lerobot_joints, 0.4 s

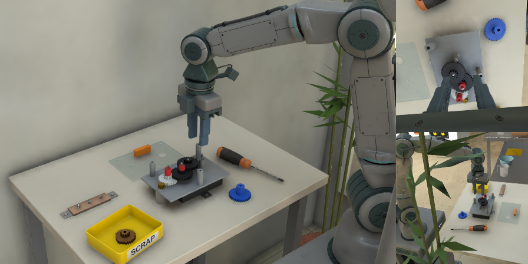R joints -51 7 -24 106 4 67 117, 427 204 996, -1 1 -100, -100 2 1, 33. Torso joints 398. Camera -422 875 1617, 68 -54 -49, -61 -79 2
{"j1.pos": -50.9, "j2.pos": 7.5, "j3.pos": -24.3, "j4.pos": 106.1, "j5.pos": 3.8, "j6.pos": 67.3, "j7.pos": 116.5, "grip.pos": 30, "t1.pos": 398.2}

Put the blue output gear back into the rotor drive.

{"j1.pos": -51.4, "j2.pos": -3.9, "j3.pos": -23.1, "j4.pos": 123.1, "j5.pos": -1.3, "j6.pos": 60.8, "j7.pos": 118.4, "grip.pos": 30, "t1.pos": 398.1}
